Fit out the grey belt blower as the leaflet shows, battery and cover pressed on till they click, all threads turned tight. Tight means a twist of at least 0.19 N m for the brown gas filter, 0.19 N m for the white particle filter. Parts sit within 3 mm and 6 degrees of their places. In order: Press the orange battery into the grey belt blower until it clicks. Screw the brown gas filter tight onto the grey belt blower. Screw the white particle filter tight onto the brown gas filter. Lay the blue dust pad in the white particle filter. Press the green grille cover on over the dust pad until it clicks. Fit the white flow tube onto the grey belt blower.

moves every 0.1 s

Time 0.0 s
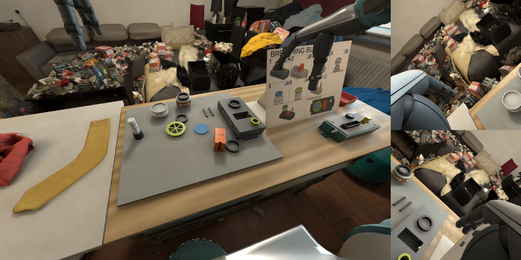C547 R564537331500600500473500596096t515488623i521606624m504606625e624531280 L448514325500600500527500404096t515512623i521394624m504394625e404497258 E484547

hold
R500498500 L500498500
R500493499e499496501 L500493499e501501504
R500486499e498491501 L501486498e502499506
R501481499e498486500 L501480498501500500500e504493504
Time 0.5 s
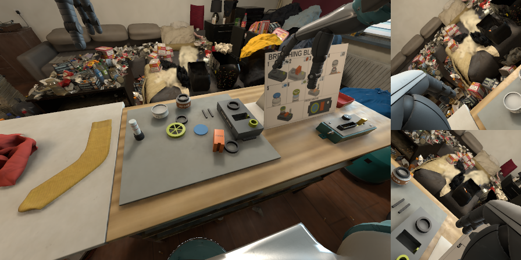C548 R564537332500600500473500596096t515488623i521606624m504606625e623532281 L448514326500600500527500404096t515512623i521394624m504394625e404499260 E484547

R501477498501500500500e496484502 L501476499e506489503
R500472499e495482504 L500473500e509486503
R499474500e495481503 L500475500e508485501
R500481500e497483500 L500482499e505487500
R500483500e498484500 L500483500e504487499
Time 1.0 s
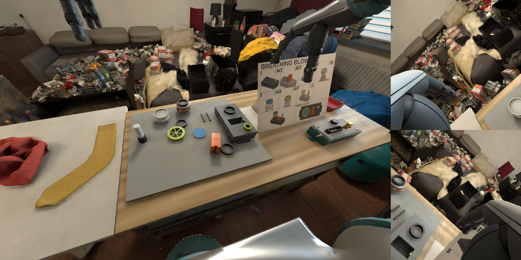C547 R563535337500600501473499596096t515488623i521606624m504606625e620534287 L447512330500600501527501404096t515512623i521394624m504394625e406504266 E484547

R500484500e498485499 L500483501e504486499
R500482500e498483499 L500481500e505485499
R500481500e498483500 L500481500e505486500
R500481501e497483500 L500482500e504486500
R500480501e497481500 L500480501e505483499
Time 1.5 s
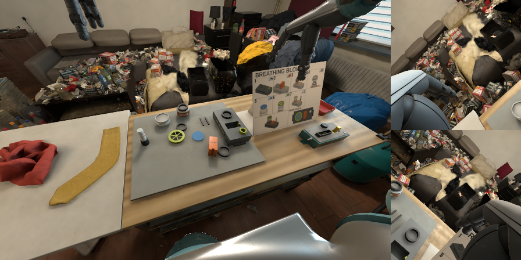C547 R562536341500600501473499596096t515488623i521606624m504606625e617536291 L445513334500600501527501404096t515512623i521394624m504394625e408507269 E484547

R500479500e497480500 L500478501e506483499
R500481500e498482500 L500481500e505485500
R500481501e497483500 L500482500e505485500
R500482501e497483500 L499483501e504486500
R500480500e496483501 L499481501e506485501
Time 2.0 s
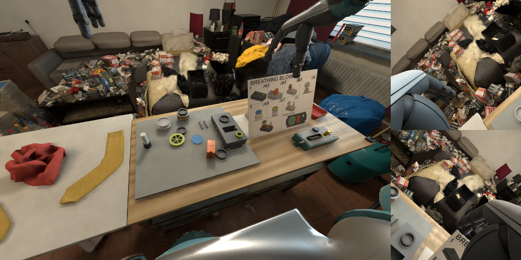C547 R561536344500600501473499596096t515488623i521606624m504606625e615537294 L444513338500600501527501404096t515512623i521394624m504394625e409509273 E484547

R500481500499500500500e496483501 L500481501e506486501
R500484501e497484500 L500483501e506488502
R499488501e499487499 L500488501499500500500e504492502
R499494501e498495500 L500495501e504497503
Le503501503
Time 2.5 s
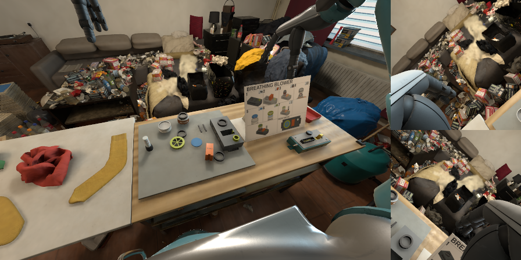C547 R560538347500600500473500596096t515488623i521606624m504606625e613539297 L444516341500600500527500404096t515512623i521394624m504394625e411513276 E484547

hold
hold
hold
hold
B500500504
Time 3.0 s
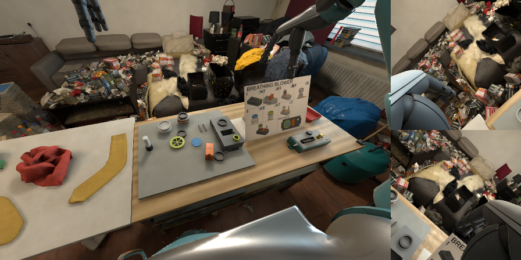C547 R560538347500600500473500596096t515488623i521606624m504606625e613539297 L444515341500600500527500404096t515512623i521394624m504394625e412513276 E484547

B499501515
B497501529
B496501542
B495502554
B494503563
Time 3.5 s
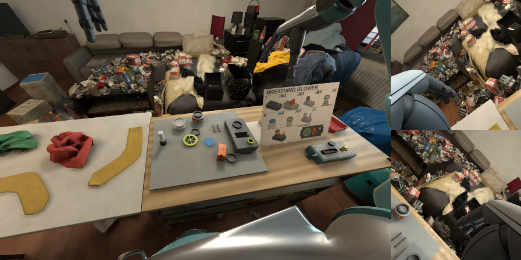C547 R560538347500600500473500596096t515488623i521606624m504606625e615539295 L444515341500600500527500404096t515512623i521394624m504394625e413513279 E484547

B494503569
B493502572
B493502572
B494502568
B495502562
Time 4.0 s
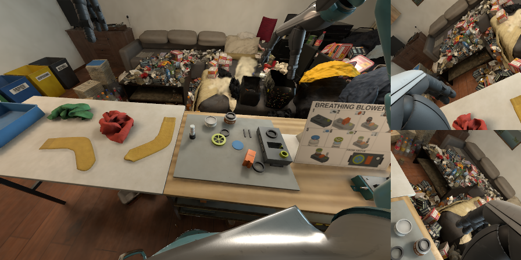C547 R560538347500600500473500596096t515488623i521606624m504606625e615539295 L444515341500600500527500404096t515512623i521394624m504394625e413513279 E484547

B495502553
B496502542
B497501529
B499500515
hold
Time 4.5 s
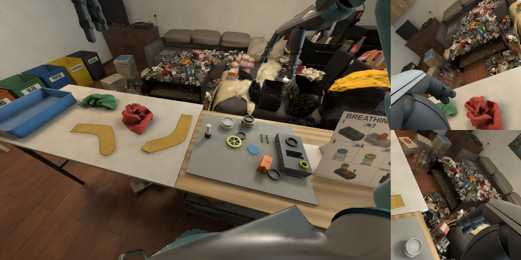C547 R560538347500600500473500596096t515488623i521606624m504606625e613539297 L444515341500600500527500404096t515512623i521394624m504394625e412513276 E484547

hold
hold
hold
hold
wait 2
E489499
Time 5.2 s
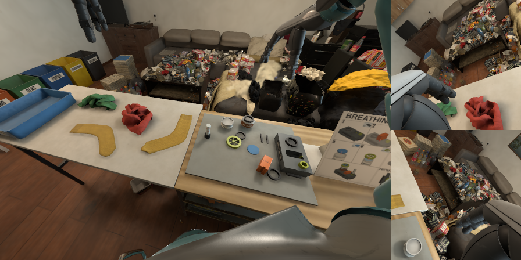C547 R560538347500600500473500596096t515488623i521606624m504606625e613539297 L444515341500600500527500404096t515512623i521394624m504394625e412513276 E484547

E464496
E434492
E413490
E413490
E435493
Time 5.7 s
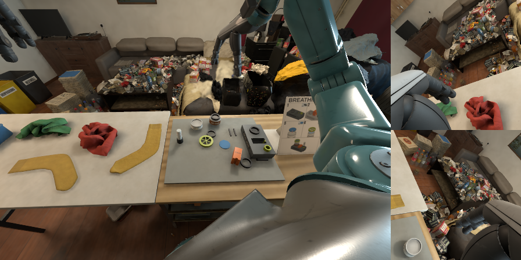C545 R518539359500600500443500582096t515488623i521606624m504606625e584540329 L410516316500600500557500418096t515512623i521394624m504394625e401514245 E466545

hold
hold
hold
hold
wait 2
L500500499
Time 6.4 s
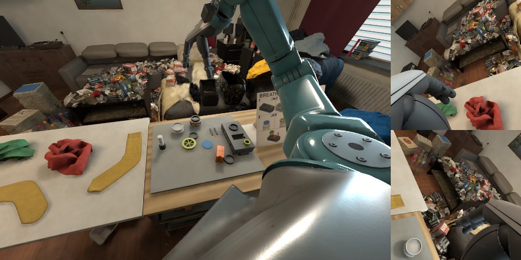C545 R502539360500600500433500575096t515488623i521606624m504606625e571540339 L400516304500600500567500425096t515512623i521394624m504394625e399514232 E458545

L499500495
L496500489e492498488
L492500478e486495478
L489499467e481494466
L487499457e479492456
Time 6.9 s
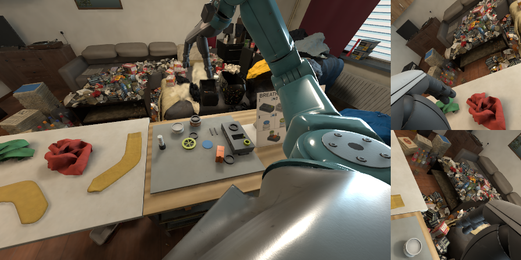C545 R502539360500600500433500575096t515488623i521606624m504606625e571540338 L397516295500600500567500425096t515512623i521394624m504394625e394513223 E458545

L485500451e480490446
L484500449e484490441
L484500450e489493443
L485500454e493497450
L488500461e497498458
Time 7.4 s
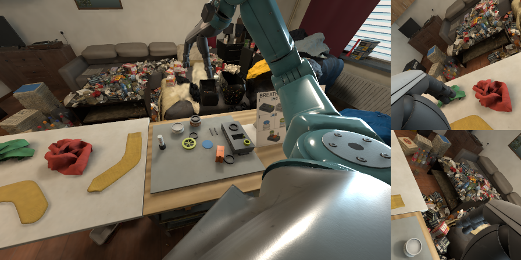C545 R502539360500600500433500575096t515488623i521606624m504606625e571540339 L390516271500600500567500425096t515512623i521394624m504394625e386509194 E458545

L492499473e499499472
L495499485
L498500494
hold
hold
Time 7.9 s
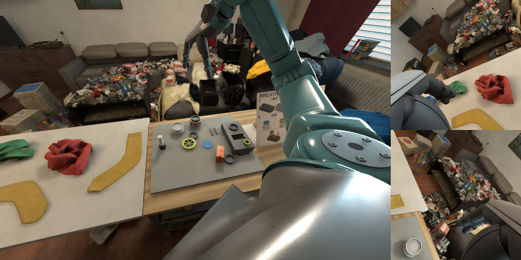C545 R502539360500600500433500575096t515488623i521606624m504606625e571540339 L387516261500600500567500425096t515512623i521394624m504394625e386510185 E458545

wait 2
R500503500500498500500
R501508499499494500500e502507499
R503513498498491499500e505513498
R504517497498488499500e509516496
R505519497499486500500e511516494
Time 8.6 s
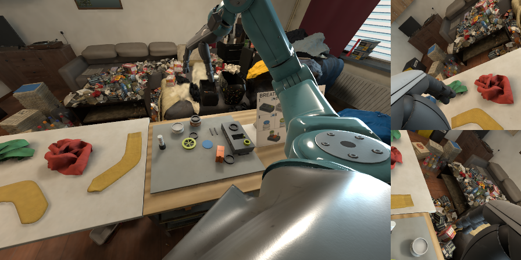C545 R503544359501600498425502566096t515488623i521606624m504606625e573544337 L387516261500600500567500425096t515512623i521394624m504394625e386510186 E458545

R507520496500485500500e512517493
R508519496500485500500e513516492
R507517496500486501500e513514492
R507514497501488501500e512511492
R506512497501491500500e511507493
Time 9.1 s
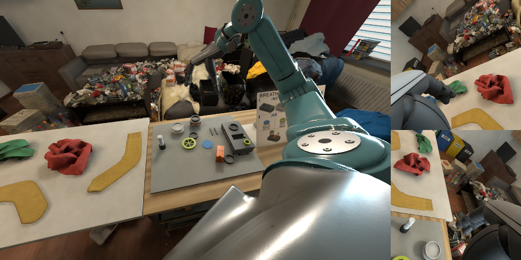C545 R506553357500600499410501544096t515488623i521606624m504606625e580552333 L387516261500600500567500425096t515512623i521394624m504394625e386510186 E458545

R505508498501493500500e507505495
hold
L499500500
R500500500500500500500
hold
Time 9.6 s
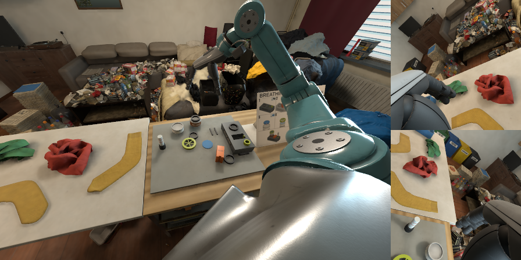C545 R508555357500600500408500539096t515488623i521606624m504606625e582553332 L386516261500600500567500425096t515512623i521394624m504394625e386510186 E458545

hold
R502506499500499500500
R505514498500496500500t500502501i500498501m500497500
R510525495500489500500t500507502i500496501
R514533493500481500500t500502501i500498501m500498500e516518484
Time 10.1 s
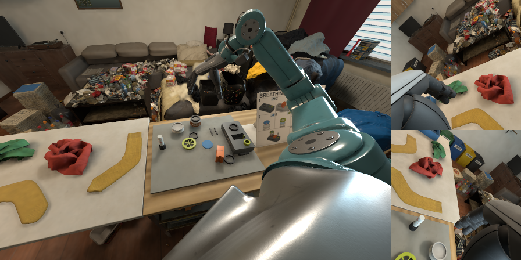C545 R510561356500600500405500531096t515490624i521603625m504604625e587555329 L386516261500600500567500425096t515512623i521394624m504394625e386510186 E458545

R515538492500472500500t500505501i500497501m500499500
R516541492500465500500t500514502i500491502m500495500
R516542492500462499500t500502500i500497500m500498500
R517542491500462499500t500500499i500498499m500495500
R517542491500462499500t500498499i500501499m500498500
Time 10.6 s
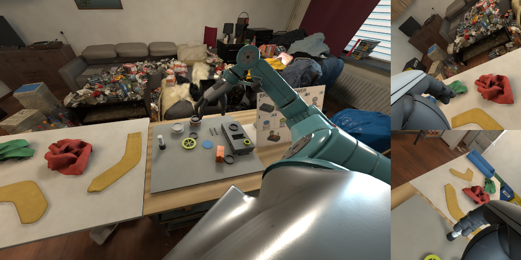C545 R518582352500600500404500472087t515497625i521597626m504600625e588568323 L386516261500600500567500425096t515512623i521394624m504394625e386510186 E458545

R516542491500462500500t500514501i500491501m500493500e501502498
R515541492500462500500t500500499i500499500m500498500e504491502
R516540492501462500500t500505500i500496500m500497500e503486505
R516541492501462500500t500493499i500504499m500501500e498491506
R516541492501463500500e494496506
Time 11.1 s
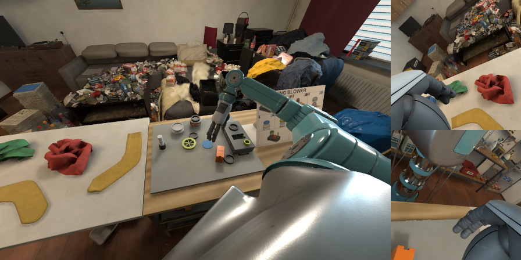C545 R527605347500600500445500417077t515502625i521593626m504596625e589566323 L386516261500600500567500425096t515512623i521394624m504394625e386510186 E458545

R514540493500467500500e493499506
R512537494500473500500e493503504
R507528497501483500500
R503518498501492500500
R501509499t500499500
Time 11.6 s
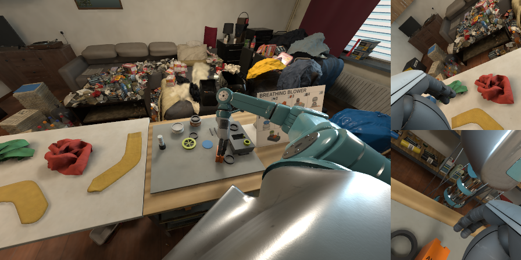C545 R532621344499600500482500402083t515498625i521596625m504596625e585568325 L386516261500600500567500425096t515512623i521394624m504394625e386510186 E458545

R500504500
hold
hold
R501505500500501499500
R501512500500502499500
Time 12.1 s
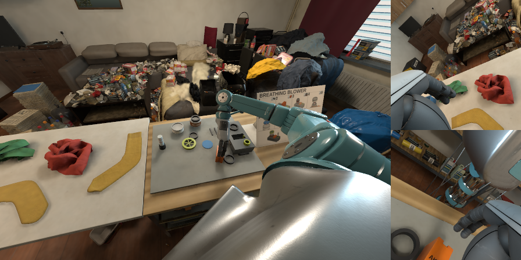C545 R532623345500600500482500402084t515497625i521596625m504596625e585569325 L386516261500600500567500425096t515512623i521394624m504394625e386510186 E458545

R501518499
R501521500t500502500i500497500m500497500
R501519500t500507500i500492500m500492500
R500515500t500511500i500488500m500488500
R500508500500500500500t500510500i500488500m500488500
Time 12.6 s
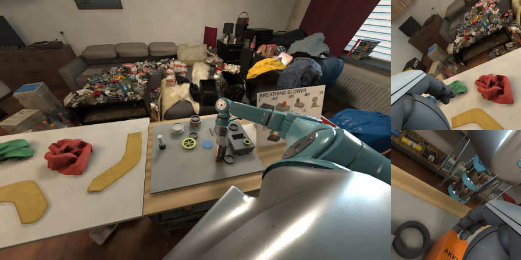C545 R532632344500600500481500402071t515503625i521589625m504589625e584573323 L386516261500600500567500425096t515512623i521394624m504394625e386510186 E458545

Rt500510500i500498500m500488500
Rt500507500i500496500m500499500
Rt501526498i500485499m500494499
Rt502542492i499473496m500488497
Rt503546490i499470495m500485497
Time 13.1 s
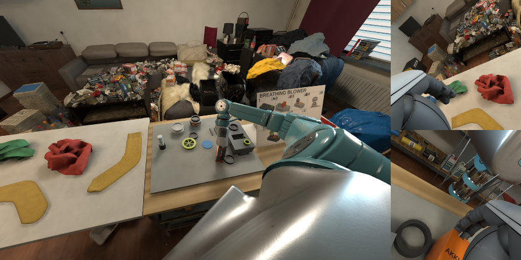C545 R532633344500600500481500402064t515507625i521585625m504586625e584573323 L386516261500600500567500425096t515512623i521394624m504394625e386510186 E458545

Rt504547488i499468494m500482496
R499500500e501491504
Re502483508
Re502480509
Re501481508
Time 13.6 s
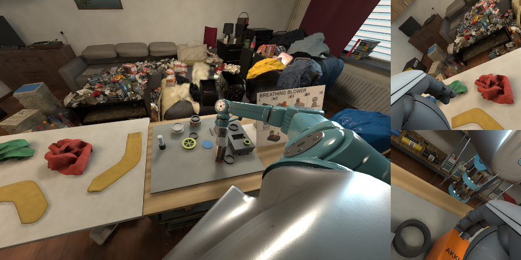C545 R532633344501600500481500402063t515507625i521585625m504586625e584567326 L386516261500600500567500425096t515512623i521394624m504394625e386510186 E458545

Re501482507
Re499485507
Re499486506
Re499486505
Re498487505
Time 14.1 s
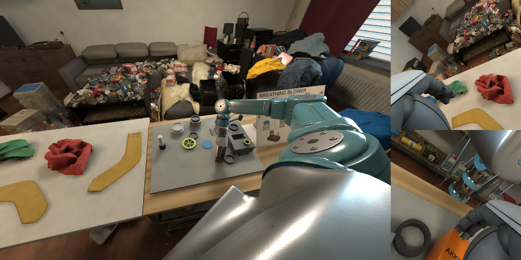C545 R532633344501600500481500402063t515507625i521585625m504586625e584559329 L386516261500600500567500425096t515512623i521394624m504394625e386510186 E458545

Re498488505
Re498489504
Re498489504
Re497489504
Re497490504
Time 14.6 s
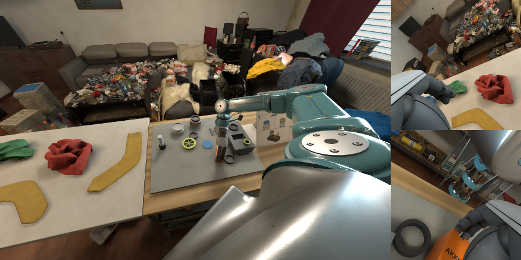C545 R532633344500600500481500402063t515507625i521585625m504586625e582553332 L386516261500600500567500425096t515512623i521394624m504394625e386510186 E458545

R501497500
R501487500
R500478500500502500500
R501473501500508500500
R503476503500517500500
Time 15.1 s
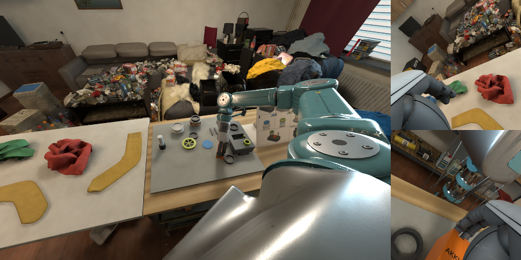C545 R533624345501600500473500404063t515507625i521585625m504586625e585549331 L386516261500600500567500425096t515512623i521394624m504394625e386510186 E458545

R505481505500528500500t502547488
R507487506500536500500
R508491507500539501500
R508493507500539501500
R508494508500540500500
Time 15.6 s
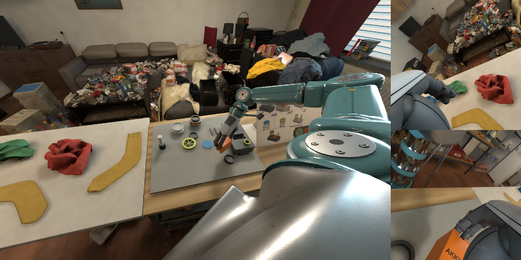C545 R536618348500600500419500441063t514507625i521585625m504586625e598542322 L386516261500600500567500425096t515512623i521394624m504394625e386510186 E458545

R509496508500540500500
R509497507500539500500
R509497507500539500500e518489477
R508496508501540500500e516488477
R508496508501539501500
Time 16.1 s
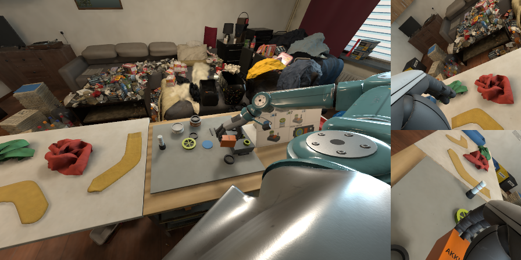C545 R541617353501600500401501510063t514507625i521585625m504586625e608535310 L386516261500600500567500425096t515512623i521394624m504394625e385510186 E458545

R508498506500535500500
R507498506500532500500
R505498506500528500500e500485496
R504498505500524501500
R504499504500522501500
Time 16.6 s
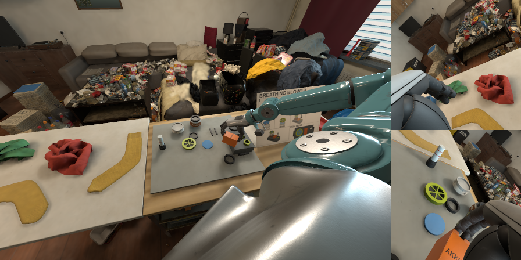C545 R544617355500600500419500559063t514507625i521585625m504586625e609527306 L386516261500600500567500425096t515512623i521394624m504394625e386510186 E458545

R504499504500522500500
R505499505500527500500
R507499507500533500500
R508498509501537500500
R509498509501539500500
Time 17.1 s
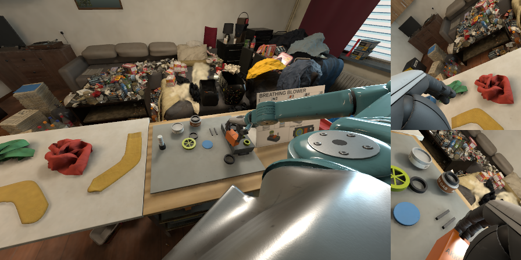C545 R548617359500600500462500593063t514507625i521585625m504586625e612532303 L386516261500600500567500425096t515512623i521394624m504394625e385510186 E458545

R509499509501540500500t505547488
R508499508500540500500
R508499508500540500500
R508499508500540500500
R509499508500540499500
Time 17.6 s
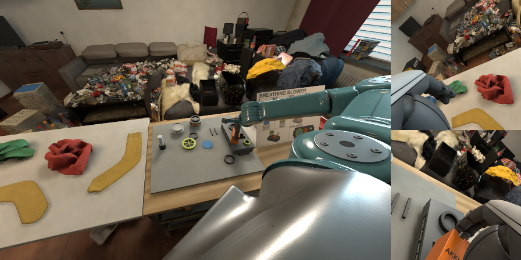C545 R552616363500600500534500594063t515507625i521585625m504586625e607538311 L386516261500600500567500425096t515512623i521394624m504394625e385510186 E458545

R509499508500540499500
R509499508500540500500
R508499508500540500500
R509499508500540499500
R510499509500540499500
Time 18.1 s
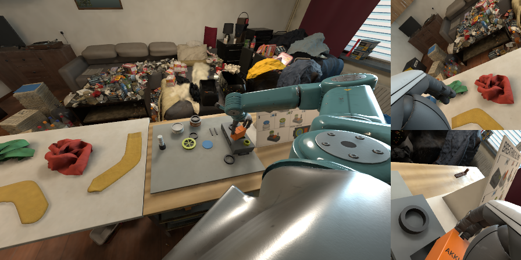C545 R557616367500600500585500553063t515507625i521585625m504586625e596543323 L386516261500600500567500425096t515512623i521394624m504394625e386510186 E458545

R511499510500533500500
R510499510500523500500
R507499506500513500500
hold
hold
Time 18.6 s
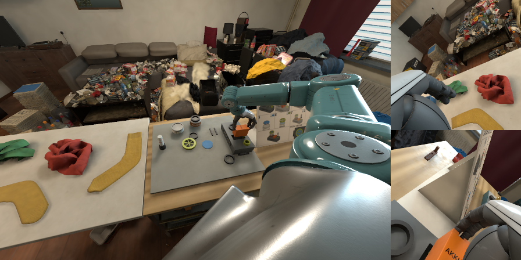C545 R561616371500600500598500518063t515507625i521585625m504586625e591544327 L386516261500600500567500425096t515512623i521394624m504394625e386510186 E458545

R500506501500499499500
R501513502
R501514501499499500500t503547488m501482497
R500510500
R500508500
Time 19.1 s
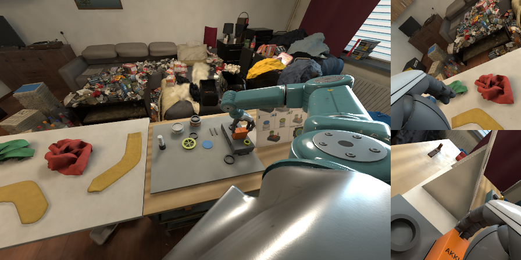C545 R561621371501600499598500519063t515507625i521585625m504586625e590545328 L386516261500600500567500425096t515512623i521394624m504394625e385510185 E458545

R500507500
R500505500
hold
hold
hold
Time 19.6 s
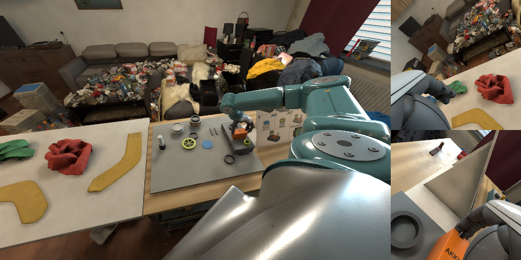C545 R561624371500600499598500520063t515507625i521585625m504586626e589546328 L386516261500600500567500425096t515512623i521394624m504394625e386510186 E458545

R501503500
R501507500
R500510500
R500512500
R500512500
